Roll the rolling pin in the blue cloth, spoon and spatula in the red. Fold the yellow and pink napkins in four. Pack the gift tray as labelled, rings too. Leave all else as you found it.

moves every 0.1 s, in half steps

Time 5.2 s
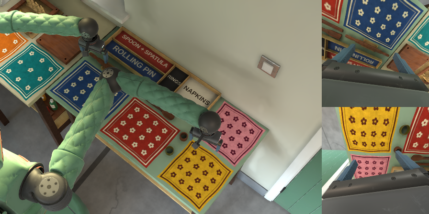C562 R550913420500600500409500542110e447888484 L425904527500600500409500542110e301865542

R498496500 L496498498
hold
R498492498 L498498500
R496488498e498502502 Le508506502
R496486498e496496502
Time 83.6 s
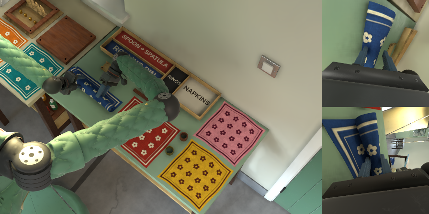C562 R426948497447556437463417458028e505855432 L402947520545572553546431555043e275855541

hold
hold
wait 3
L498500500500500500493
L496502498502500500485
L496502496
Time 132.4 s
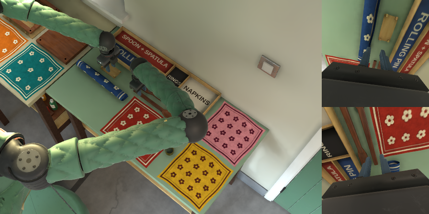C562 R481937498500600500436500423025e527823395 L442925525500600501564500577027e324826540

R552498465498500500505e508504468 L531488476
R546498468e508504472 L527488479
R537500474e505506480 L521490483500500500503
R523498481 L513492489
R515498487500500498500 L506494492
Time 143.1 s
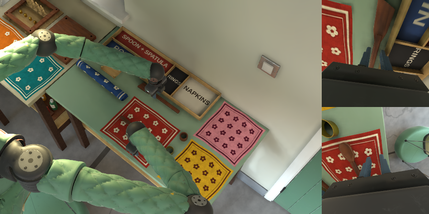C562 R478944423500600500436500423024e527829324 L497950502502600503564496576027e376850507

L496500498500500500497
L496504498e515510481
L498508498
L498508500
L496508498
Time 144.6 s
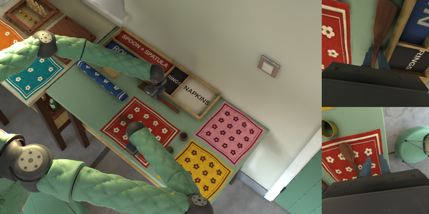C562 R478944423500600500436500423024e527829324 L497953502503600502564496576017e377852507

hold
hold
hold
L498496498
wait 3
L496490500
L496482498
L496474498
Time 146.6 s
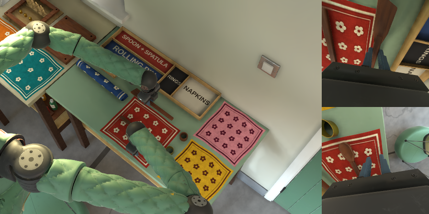C562 R478944423500600500436500423024e527830323 L488944486503600503564496576017e371844514

L456494427e502496500
L458494432
L459496436
L465496444
L469496450e506504494
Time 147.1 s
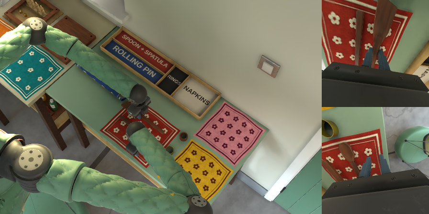C562 R478944423500600500436500423024e527830323 L478944468503600503564496576017e369841516

L474500461e508504492
L478506467
L482512471
L483516473
L487514479
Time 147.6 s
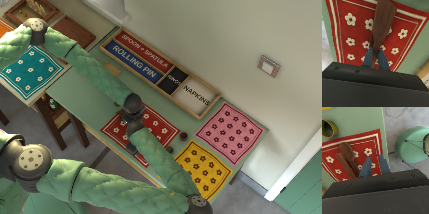C562 R478944423500600500436500423024e527830323 L473947459503600503564496576017e369842515

L491508485
L494502494
hold
hold
hold
L498498500
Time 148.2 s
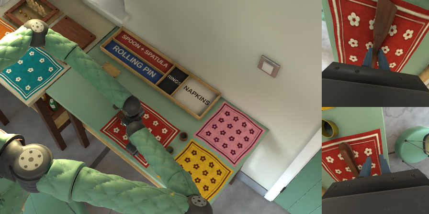C562 R478944423500600500436500423024e527830324 L472949458503600502564496576017e369844515

L498502498
L496504498
L496504500
L498504500
L498502500
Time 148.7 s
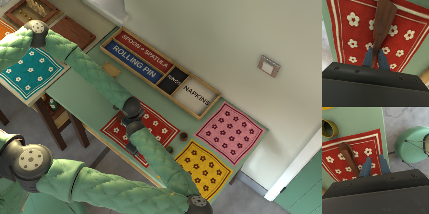C562 R478944423500600500436500423024e527830323 L472950458503600502564496576017e369845515

hold
hold
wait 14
L498502498
hold
hold
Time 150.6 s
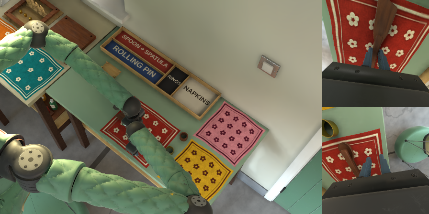C562 R478944423500600500436500423024e527830324 L472950458503600503564496576017e369845515

hold
L496502498
hold
hold
hold
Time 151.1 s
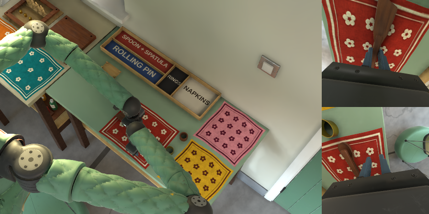C562 R478944423500600500436500423024e527830324 L472950458503600503564496577017e369845515

hold
hold
hold
hold
hold
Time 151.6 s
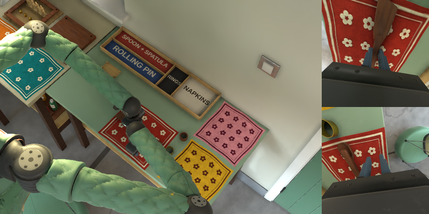C562 R478944423500600500436500423024e527830324 L472950458503600503564496577017e369845515

hold
hold
hold
hold
hold
hold
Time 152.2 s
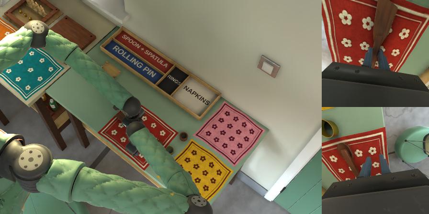C562 R478944423500600500436500423024e527830324 L472950458503600503564496576017e370845515

hold
hold
hold
hold
hold
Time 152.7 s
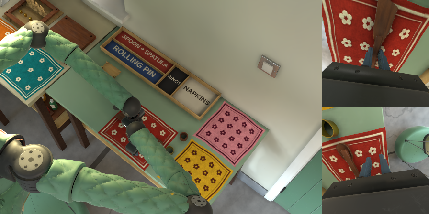C562 R478944423500600500436500423024e527830324 L472950458503600503564496576017e369845515

hold
hold
L496494498500500500506
hold
L498496500500500500510
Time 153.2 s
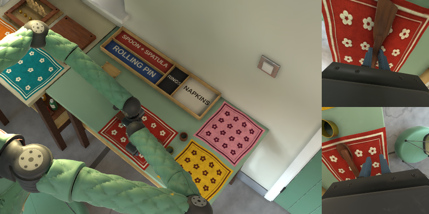C562 R478944423500600500436500423024e527830324 L472950457502600503564496576026e369845515

hold
hold
L498490500
L496482500e506494496
L494474500e508488496
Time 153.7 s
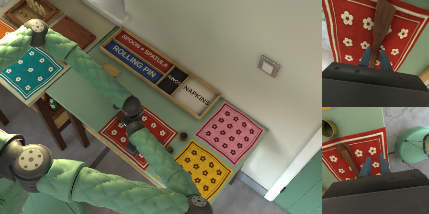C562 R478944423500600500436500423024e527830323 L472948458502600503564497576027e369843515

L494470500
L494474498
L492480498
L488488495
L484494491
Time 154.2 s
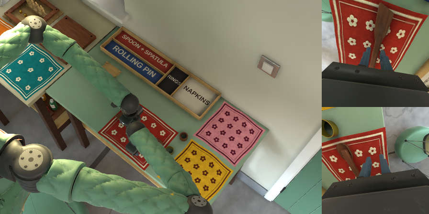C562 R478944423500600500436500423024e527830323 L470943457502600503564497576027e368840517

L477498483
L469500478498500502497
L465500474
L461500472
R496500500 L460502470e500502500
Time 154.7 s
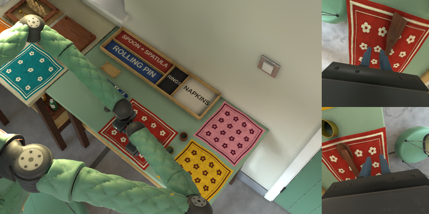C562 R478944423500600500436500423024e527830323 L461944451502600502564498576024e366840518

R496504500 L460504470498500502500
R494510500 L462504470
R492514500 L465504474
R490516499 L473504480
R490518499 L481506487498500502500
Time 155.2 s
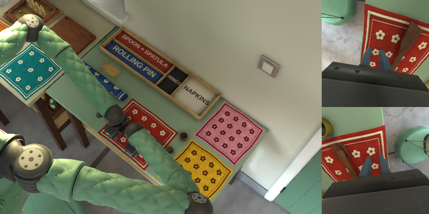C562 R476948423500600500436500423024e528831326 L453946444501600501565499576024e364841519

R490518501 L488514491
R492514502 L492522494
R494510500 L494522496
R494506500 L494520498
L496510500
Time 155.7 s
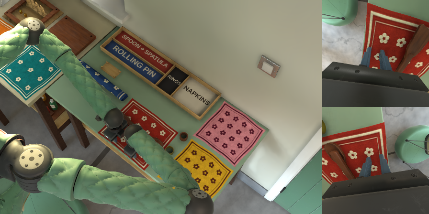C562 R475952424500600500436500423024e528833330 L452952443500600500564500576024e364845519

hold
R498498498
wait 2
R498496500
hold
L498498498
hold
L498498500
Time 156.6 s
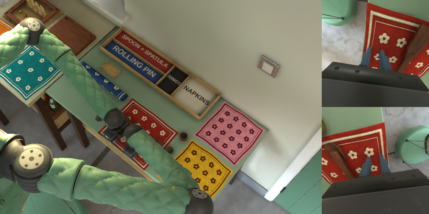C562 R475952424500600500436500423024e528833330 L452952443500600500564500576024e364845519

hold
hold
R496498498500500500508 L496498496500500500508
R494500496500500500516 L494498494500500500516
R492500494 L492500494
R492500494 L494502494e508504492
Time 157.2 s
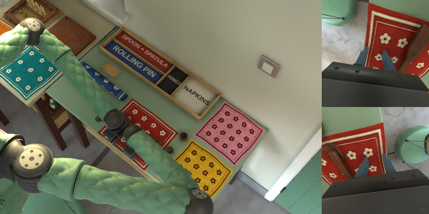C562 R474952423500600500436500423040e528833329 L451952442500600500565500576040e364846518

R494504496 L496504496
R498506498 L496504498
R498506500 L496506500
R498502500
L498502500
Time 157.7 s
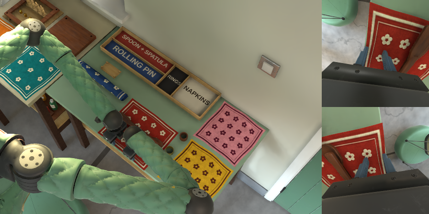C562 R474954423500600500436500423040e528833330 L451954442500600500564500576040e365846518

R498500498500500500495 L498502500500500498495
R498500500
R500500502500500500495 L500502502502500500490
R502500504 L502502504
R502500504500500498495 L502502504500498500496
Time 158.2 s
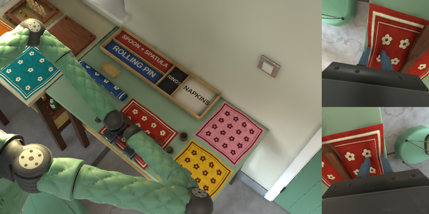C562 R474954423500600500436500423031e528833331 L451954442500600500565500576031e365846518

R502500502 L502502504
R502500502500500500495 L502500504500500498495
R502500504 L502500504
R502500504502500500495 L502500504502500500495
R502500504
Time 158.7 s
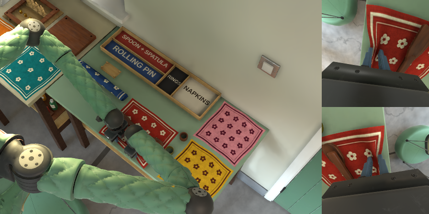C562 R475954424500600500436500423018e529833331 L452954444500600500564500577018e365846518

R502500502500500498495 L500500502500500500495
R502500502 L502500504
R502500504500500500496 L502500504500500498496
R502500504 L502500504
R502500502500500500497 L500500504502500500497
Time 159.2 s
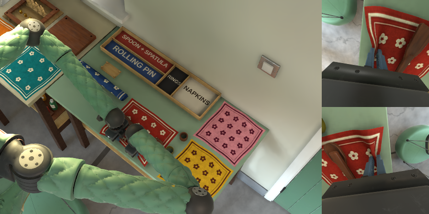C562 R476954425500600500436500423009e529833332 L453954444500600500564500577009e364846518

R502500502 L502500504
R502500502 L502500504500500500495
R502500504 L502500504
R502500504500500498500 L500500504
hold
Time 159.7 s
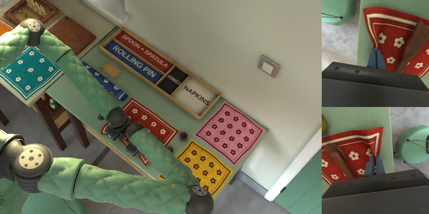C562 R477954426500600500436500423007e529833332 L454954445500600500564500577002e364846518

hold
L498500500
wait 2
R498498498 L498498500
R498494498 L498496500
R498488500500500500500 L500490502
R500480502498500502500 L500482502498500502500
R502474504496500502500 L500474504
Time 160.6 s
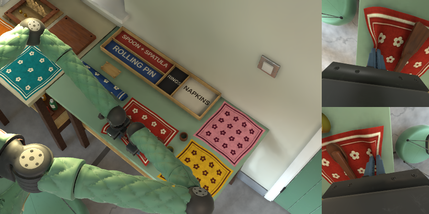C562 R477952427499600499436499423007e529833331 L454952446499600499564501577002e364846519

R504470506496500502500 L502470506496500502500
R504470508496500504500 L506470508496502504500e506488498
R506470508496500504500e502492508 L508468508496500504500
R509472511494500506500e503490516 L509470511494500506500
R509474515489500509500 L509474515489500509500
